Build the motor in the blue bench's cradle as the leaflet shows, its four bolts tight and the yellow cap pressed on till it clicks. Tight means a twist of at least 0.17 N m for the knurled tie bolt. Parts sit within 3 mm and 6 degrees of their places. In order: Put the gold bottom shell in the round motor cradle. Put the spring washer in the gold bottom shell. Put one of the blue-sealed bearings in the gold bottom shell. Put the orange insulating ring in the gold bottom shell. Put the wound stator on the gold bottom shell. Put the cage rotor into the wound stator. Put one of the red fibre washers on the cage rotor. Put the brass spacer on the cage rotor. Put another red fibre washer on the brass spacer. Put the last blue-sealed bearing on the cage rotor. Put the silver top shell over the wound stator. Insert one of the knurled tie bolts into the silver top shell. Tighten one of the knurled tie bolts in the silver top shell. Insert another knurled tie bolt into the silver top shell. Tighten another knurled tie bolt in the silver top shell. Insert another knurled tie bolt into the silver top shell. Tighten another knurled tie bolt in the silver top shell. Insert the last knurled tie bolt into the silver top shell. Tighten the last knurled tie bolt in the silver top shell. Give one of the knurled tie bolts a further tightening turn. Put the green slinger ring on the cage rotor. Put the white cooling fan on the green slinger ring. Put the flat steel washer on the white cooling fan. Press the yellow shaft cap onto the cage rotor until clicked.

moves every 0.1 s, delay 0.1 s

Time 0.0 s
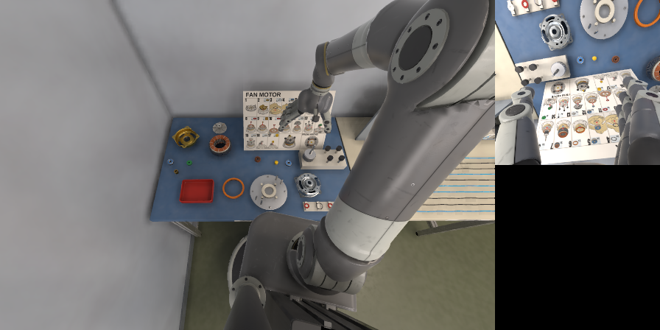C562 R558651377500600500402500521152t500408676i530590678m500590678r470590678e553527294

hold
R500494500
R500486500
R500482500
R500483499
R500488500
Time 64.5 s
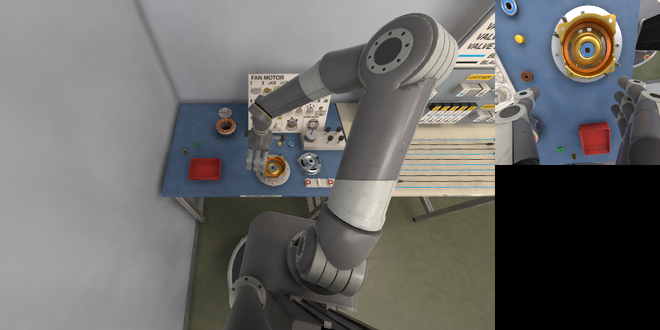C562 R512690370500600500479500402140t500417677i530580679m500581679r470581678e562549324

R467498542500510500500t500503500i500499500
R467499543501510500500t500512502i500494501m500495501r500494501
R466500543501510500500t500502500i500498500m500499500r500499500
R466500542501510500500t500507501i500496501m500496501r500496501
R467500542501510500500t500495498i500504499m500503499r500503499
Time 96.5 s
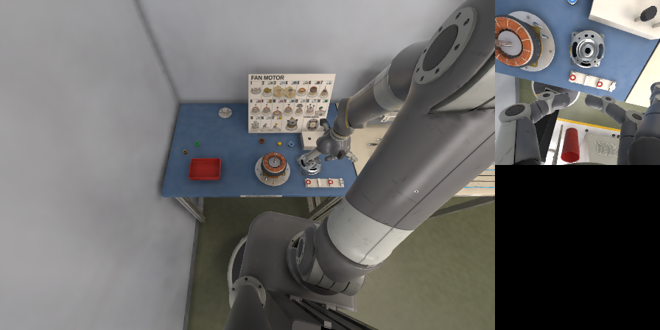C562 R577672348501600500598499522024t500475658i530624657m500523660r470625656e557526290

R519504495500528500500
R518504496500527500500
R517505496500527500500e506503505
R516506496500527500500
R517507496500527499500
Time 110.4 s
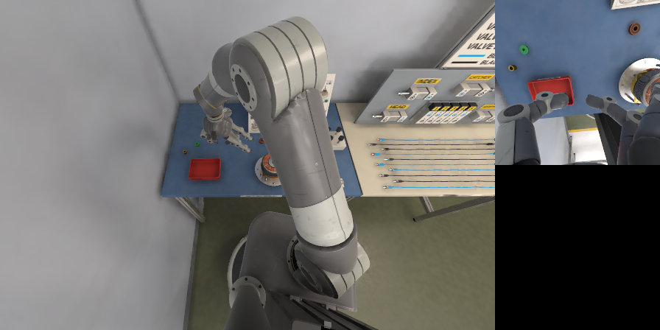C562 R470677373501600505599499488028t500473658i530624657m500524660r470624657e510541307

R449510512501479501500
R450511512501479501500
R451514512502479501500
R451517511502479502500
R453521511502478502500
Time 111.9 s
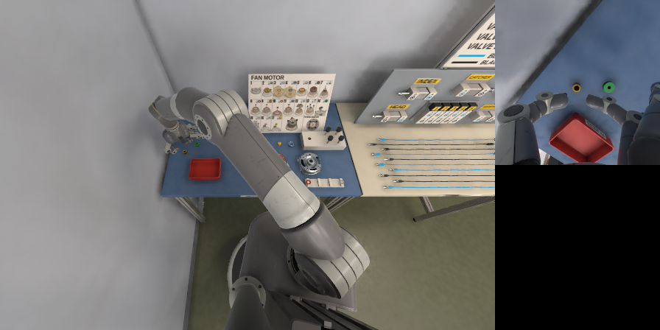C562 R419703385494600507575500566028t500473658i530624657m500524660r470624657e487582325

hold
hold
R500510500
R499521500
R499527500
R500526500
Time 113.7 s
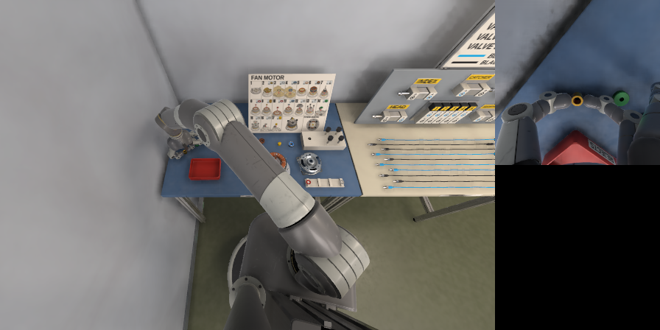C562 R418717385494600507575500566019t500478658i530624657m500520660r470624657e484592327

Rt500500499i500498502m500496498r500498502
Rt500502498i500493506m500493497r500494505
Rt500505498i500493506m500492496r500493506
Ri500492506r500492506
Ri500492506r500492506
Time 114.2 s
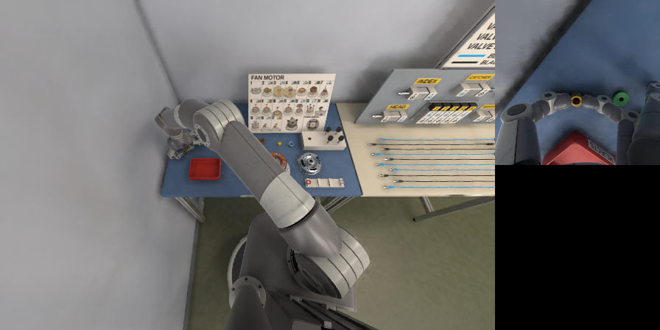C562 R419717385494600508575500566014t500478657i530619661m500516659r470621660e484592327

Ri500492506m500494498r500492506
Ri500492505m500495498r500492506
Rt500503499i500492505
Ri500492505m500496499r500492506
Rt500502499i500492505m500497499r500492506
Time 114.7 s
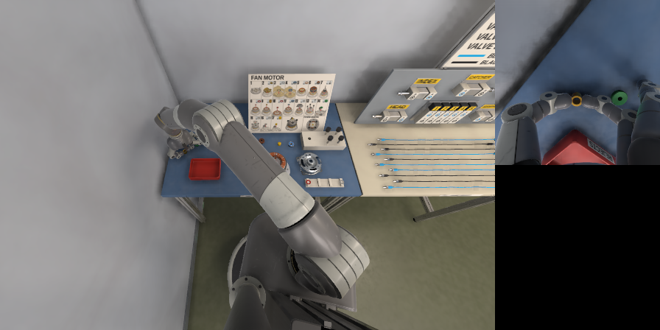C562 R419717385494600508575499566014t500479657i530609669m500516659r470617663e484592326

R500495498i500495503m500498499
R502484498t500501500i500499500m500498499
R507471498i500505496r500497502
R514458498i500509494m500498499r500503498
R521453495i500509494r500505496
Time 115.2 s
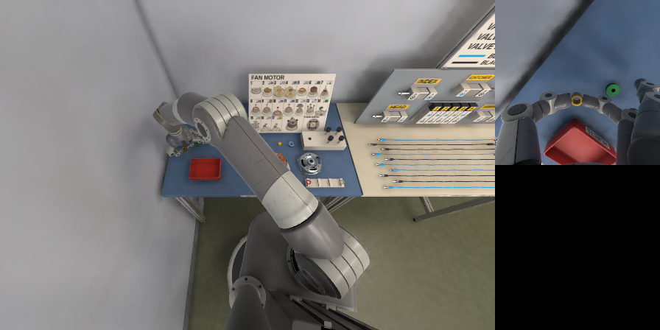C562 R421708385494599508575500566015t500478658i530607669m500517660r470610668e486585325

R527455493i500507496m500499499r500505496
R534459492499499500500i500505497r500504497
R539464491m500498499r500503498
R544468490m500497499r500501499e533462491
R546473489i500497502m500496499r500498502
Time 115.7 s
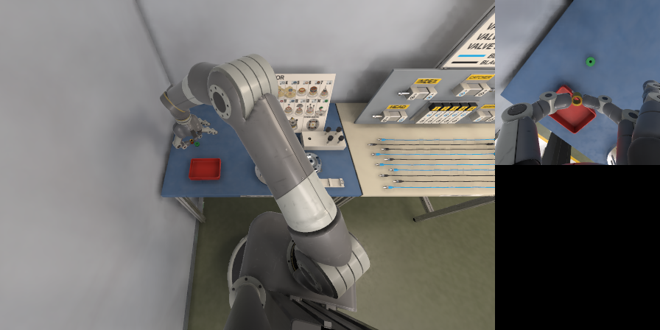C562 R438685380492599508575500567015t500478658i530617664m500517660r470617664e499560320

R548477489499499499500t500502499i500496503r500496503
R549480488i500495503r500495503
R550483488m500497499r500498501
R551486488i500499500m500498499
R551488488499499499500t500501500i500503498r500503498
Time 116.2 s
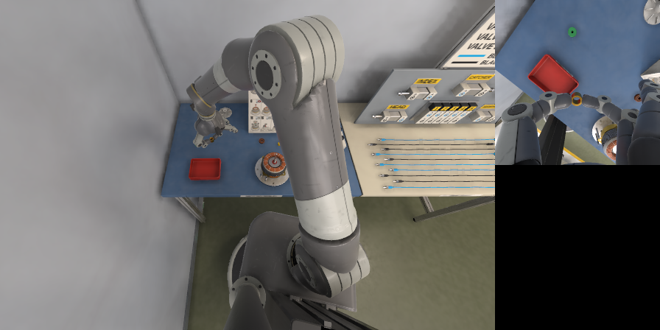C562 R462675375493599508574500567015t500478658i530612667m500517660r470612667e517543312

R552489488i500505497r500504497
R552491488i500506496m500499499r500505497
R552493488i500504497r500505497
R552494487i500504497r500503497
R552495487500499500500m500498499r500504497
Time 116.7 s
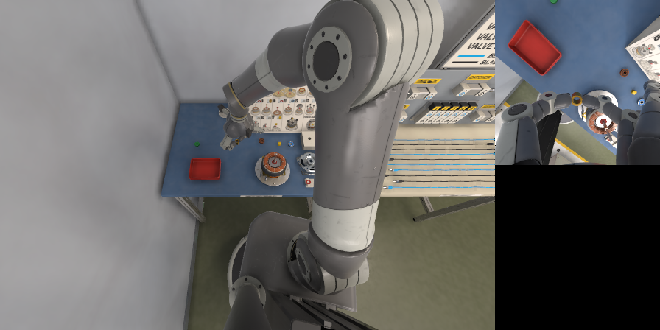C562 R493669368493599508573500568016t500478658i530618663m500517660r470619662e532532302

R552496487i500501499m500497499r500503498
R552498488499499499500i500498501r500503497
R551499488i500497502r500501499
R549501489r500498502
R542502490m500498499r500497503
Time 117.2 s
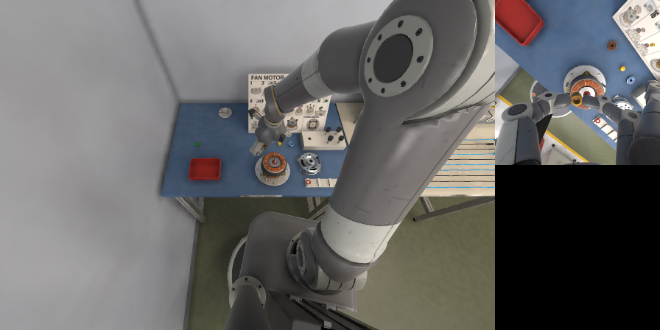C562 R522667361493599507572500569015t500478658i530618662m500517660r470620661e544526292

R530502493500499500500r500498501
R517501496i500501500r500502498
R507500498i500502499
Rm500499499r500501499
Ri500501499
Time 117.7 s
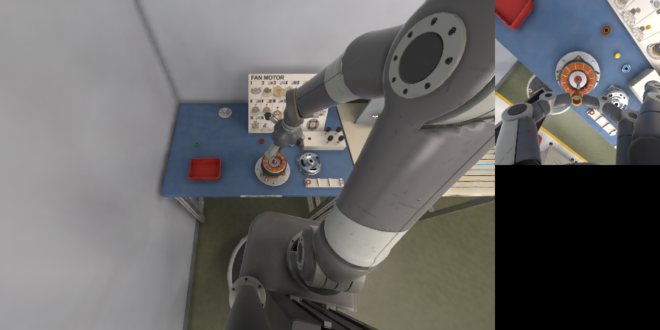C562 R533668358492599508571500570015t500478658i530619662m500517660r470620661e548525289

Rr500499500
Rm500497499
Rt500502499i500498501r500499501
Ri500496503m500496499r500497502
Ri500495504m500497499r500497503
Rr500496504
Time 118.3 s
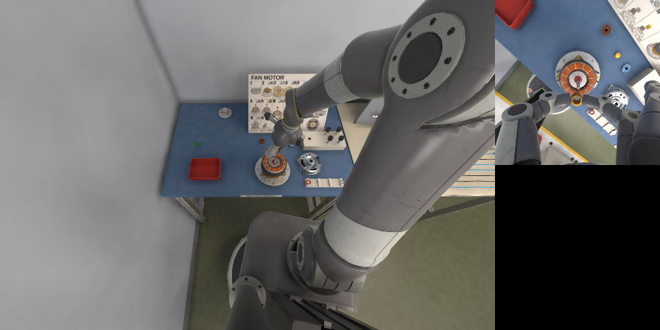C562 R533668358493599507571500570015t500478658i530617663m500517660r470618662e548525289

Ri500498501m500498499r500498502
R500505501t500501499i500501499r500499500
R499515504i500503498m500499499r500504496
R499519505i500504497r500508493
R499516503i500503497r500510492
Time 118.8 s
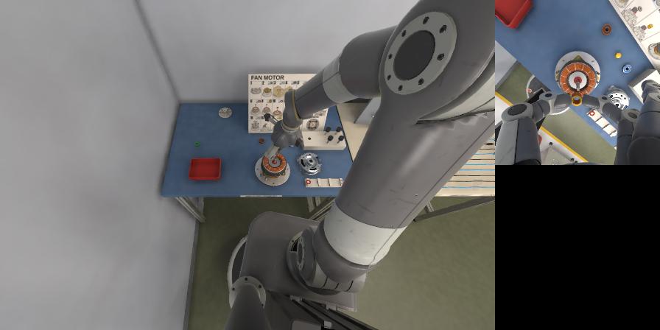C562 R533670359493599507572500570015t500478658i530615665m500517660r470612668e548526292

R500510501i500502499m500497499r500508494
R500506500t500502499i500499501r500505496e504503506
R500504500i500495504m500496498r500501499
Ri500496503r500498501
Ri500496503r500497502
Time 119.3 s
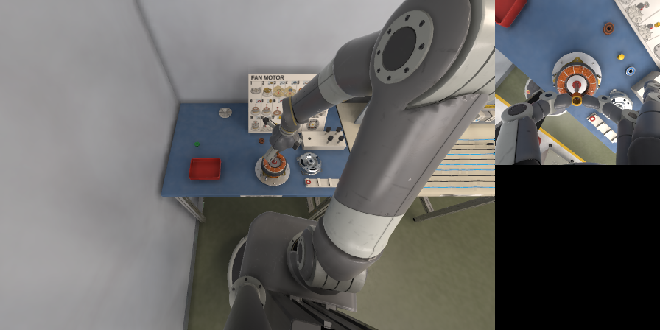C562 R532677360493599507571500570015t500478658i530617664m500517660r470619662e549528297

Ri500497502m500497499r500496503
Rr500495504
R501504500
R500512500
R500518500r500499500
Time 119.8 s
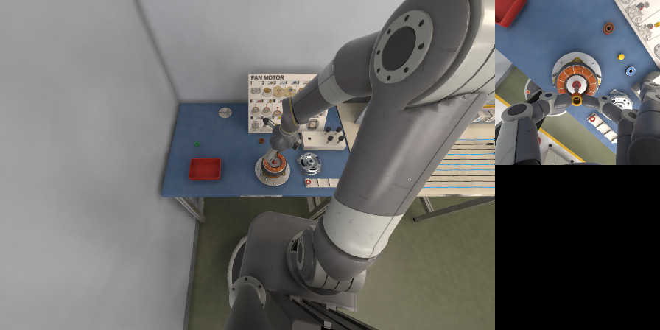C562 R533677360493599507572500570015t500479658i530612667m500517660r470613666e550529298

R500519500i500501499r500501499
R500516500r500501499
R500510500t500501500i500502499
R500507500r500501499
R500509500i500501499r500502499
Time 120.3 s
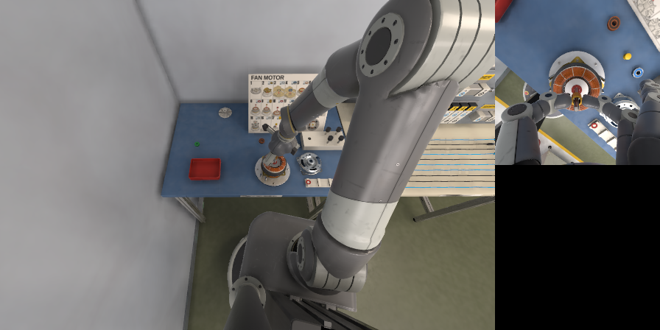C562 R533686360493599507571500570015t500479658i530613666m500517660r470613666e550533305

R500511500i500501499m500498499
R500513500r500502499
R500512500i500502498r500501499
R500509500i500502498r500502498
R500505500i500502498
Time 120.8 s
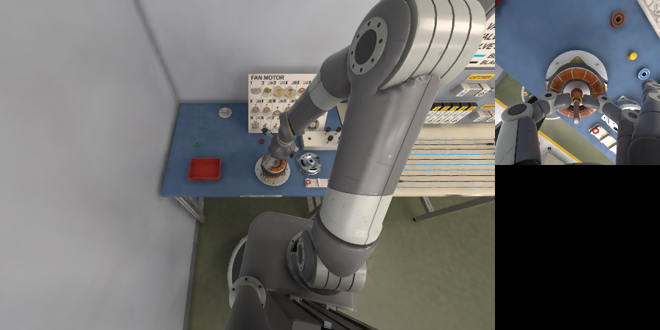C562 R533692360493599507572500570015t500478658i530615665m500517660r470616665e549536310

Ri500502499
Ri500502499
Rr500501499
hold
Rt500501500m500499500
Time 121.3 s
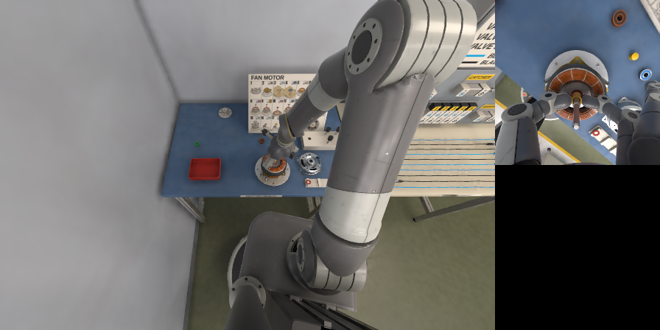C562 R533694360493599507571500570015t500478658i530618662m500517660r470618663e549537311

Rt500500499m500499500r500500501
Rt500498500m500502500
Rt500497500m500503500r500499501
Rt500496500m500504499
Rt500497500m500504500r500500499
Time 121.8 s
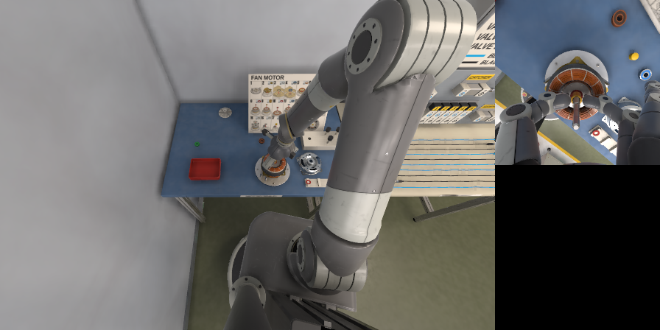C562 R533694360493599507571500570019t500476658i530618662m500519660r470617663e549537311

Rt500499500i500503497m500503500r500504496
Ri500505496r500506495
R500495499t500501500i500505496r500506495
R500486499i500504497r500504497
R500474500
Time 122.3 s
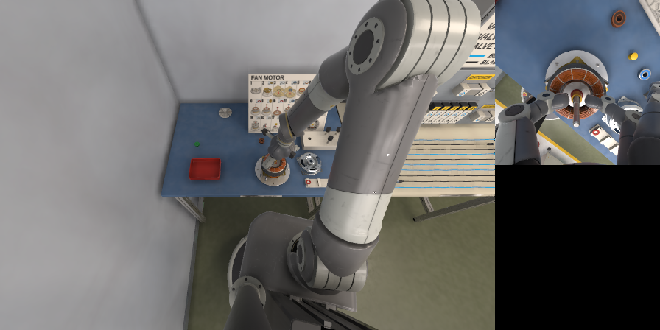C562 R533692359493599507572500570024t500475658i530623658m500522660r470623658e549536310

R500464500
R500464500
R500472500
R500483500
hold
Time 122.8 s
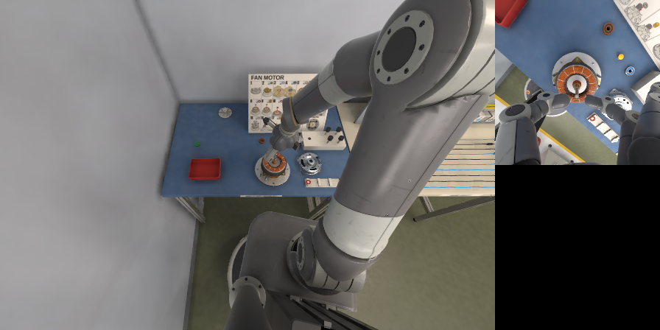C562 R533676360493599508572500570024t500475658i530625657m500522660r470624657e549528297

R500499500
hold
hold
hold
R504499499500506500500
R508498497499512500500
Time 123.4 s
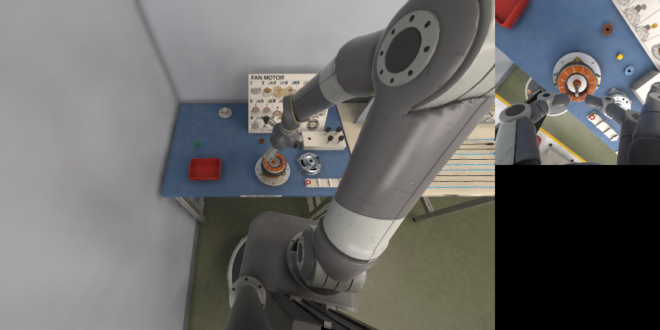C562 R533675360493599507571500570024t500475658i530625657m500522660r470624657e549527295

R512497494499518499500
R517498493499522499500
R520500491499525499500
R522501490498526499500
R524501490498526499500
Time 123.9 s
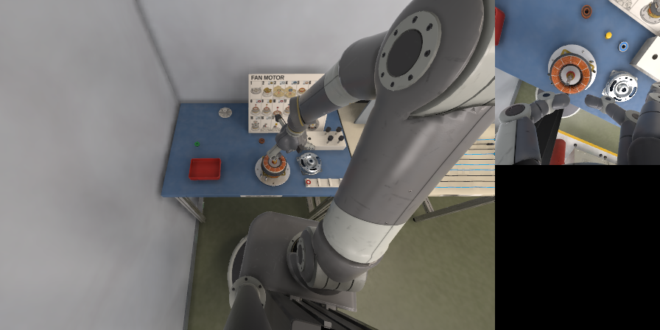C562 R540674356496600508592500540024t500475658i530625657m500522660r470624657e548526292

R525503489498526499500
R525505489498526500500
R526507489499526500500
R527509489498526500500
R526511489498526500500
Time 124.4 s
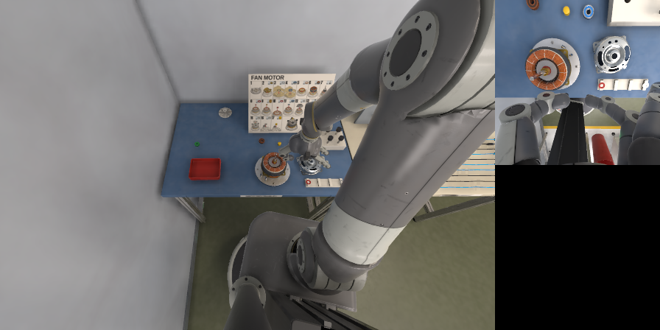C562 R554676351500600505600501490024t500475658i530625657m500522660r470624657e548526291

R525513490498526500500
R524516490498526500500
R523521490499526500500
R522525491499526500500
R519531492499524500500
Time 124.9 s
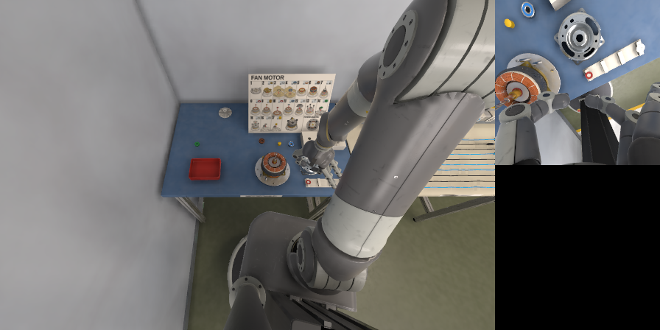C562 R568684345500600502582501443024t500475658i530625657m500522660r470624657e551529298

R515534494499521500500e517520530
R510530496500514500500e517518525
R505521498500507500500
R501510498
R500503499
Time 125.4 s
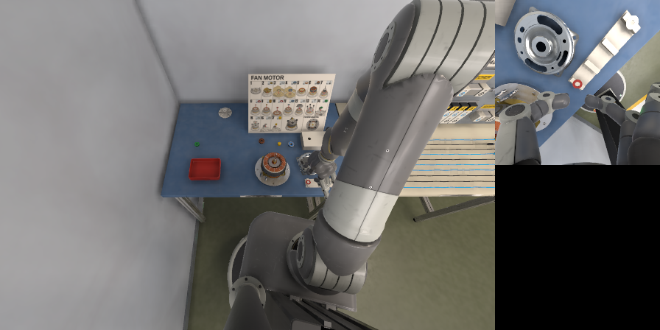C562 R575700342500600500559500419024t500475658i530625657m500522660r470624657e558538313

hold
hold
hold
hold
hold
R500510500
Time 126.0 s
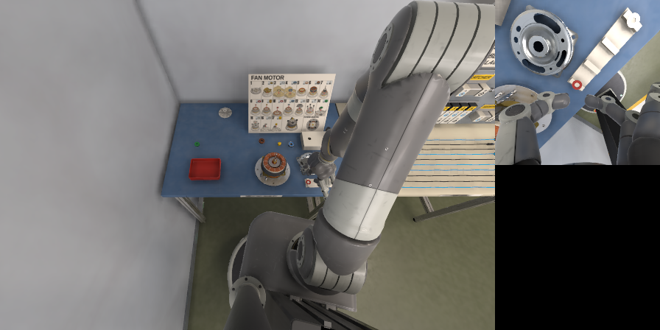C562 R575701342500600500559500419024t500475658i530625657m500522660r470624657e559539313

R500520501
R500525501
R500524500
R500518500
R499511500
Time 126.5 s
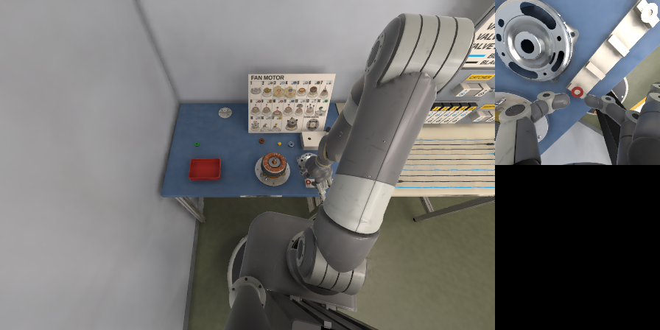C562 R575710342500600499559499419024t500475658i530625657m500522660r470624657e563546321

R500505500
hold
hold
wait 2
Rt500505500m500495500
hold
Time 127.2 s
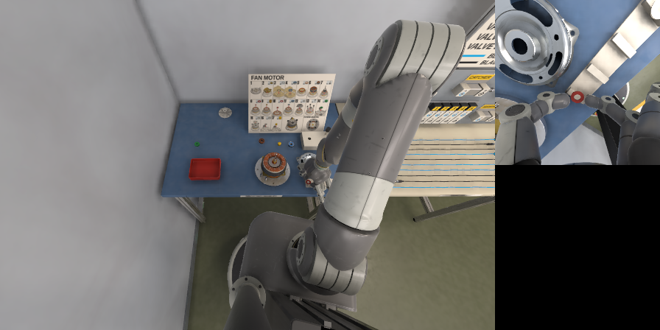C562 R575714342500600500559500419024t500475658i530625657m500522660r470624657e565548323

Rm500495500
Rt500504500m500496500
Rt500499500m500498499
Rt500500498i500498501m500495497r500498502
Rt500503498i500494505m500492496r500493506
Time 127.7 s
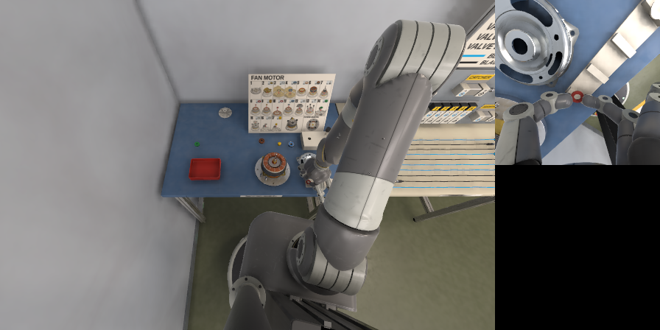C562 R575714342500600500559500419014t500480658i530625657m500517661r470624657e565548323

Rt500505498i500493506m500492497
Rt500502501i500503498m500501502r500502498
R500501500t500500501i500504496m500502502
Rt500500501i500505496m500505502
R500501500
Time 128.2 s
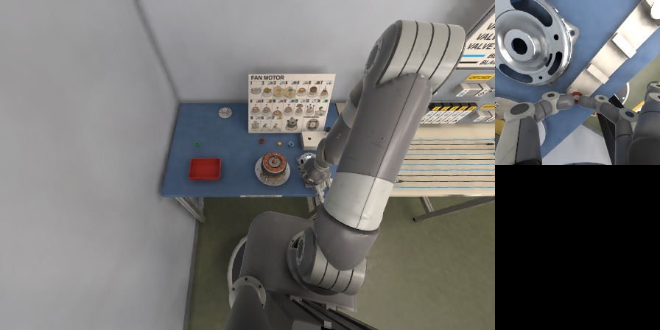C562 R575714342500600500559500419006t500482657i530621660m500512659r470621660e565549323

Rm500502501r500501499
Rt500500501
R500500500
Rm500502501
Rt500500501
Rm500502501
hold
Rt500500501
R500498500m500501501
R500496500
hold
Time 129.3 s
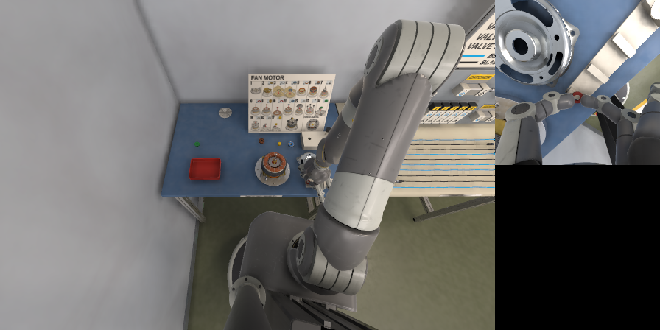C562 R575714342500600500559500419009t500483658i530625657m500515660r470624657e564548323

Rm500499500
hold
Rt500500499
R500499500t500496499m500504499
R499496499t500492500m500507500
R499494499t500493500m500507500
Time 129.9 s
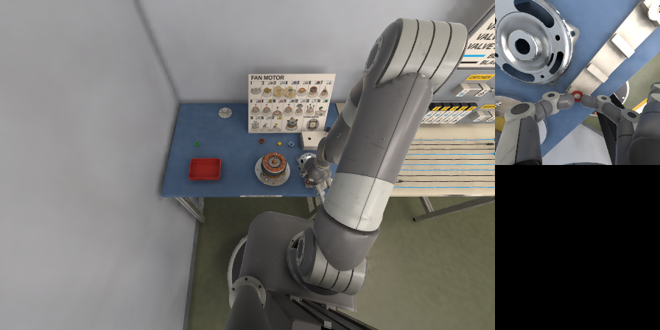C562 R575713342500600500559500419012t500481658i530625657m500517660r470624657e564548322

R499496499
hold
hold
hold
hold
R500504501
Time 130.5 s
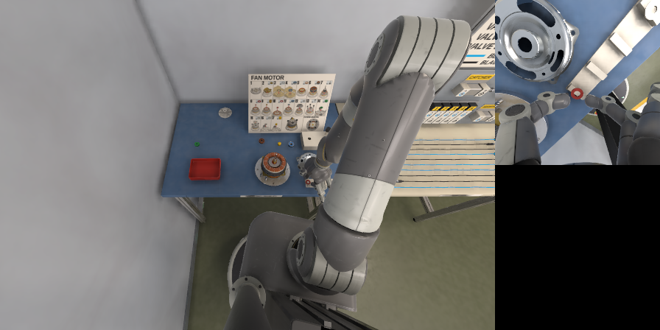C562 R574711342500600500559500419024t500476658i530625657m500523660r470624657e563546321

R500508501
R500508501
R500506500
hold
hold
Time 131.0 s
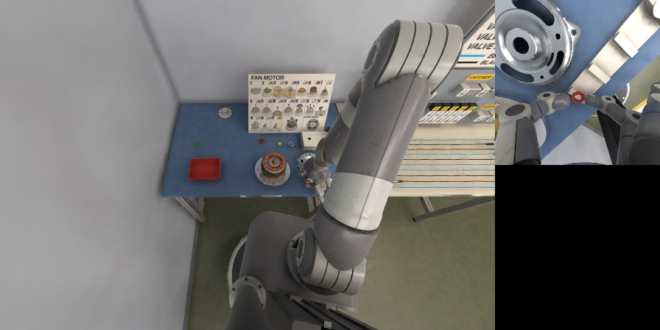C562 R574714342500600500559500419024t500476658i530625657m500523660r470624657e564549323

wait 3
Rt500506500m500495500
hold
hold
Rt500503500m500496500
Rt500499500i500499501m500498500r500499501
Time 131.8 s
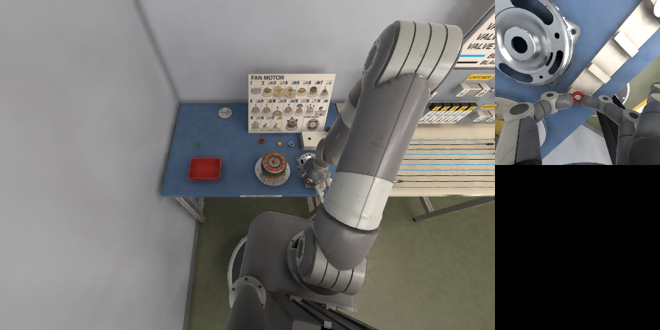C562 R574714342500600500559500419014t500481658i530625657m500518660r470624657e564549323

Rt500501499i500497503m500495498r500495504
Rt500503497i500493506m500493496r500493506
Rt500503498i500491507r500492506
Rt500505498i500492507m500492497r500492506
R500501500i500492506r500492506
Ri500492505r500492505
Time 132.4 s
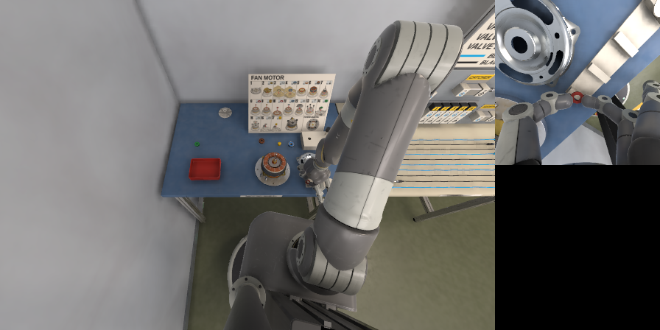C562 R574714342500600500559500419013t500480657i530617664m500517660r470617663e564549323

Ri500492505r500492505
Ri500492505r500492505
Ri500492505r500492505
Ri500493504r500492505
Rr500492504
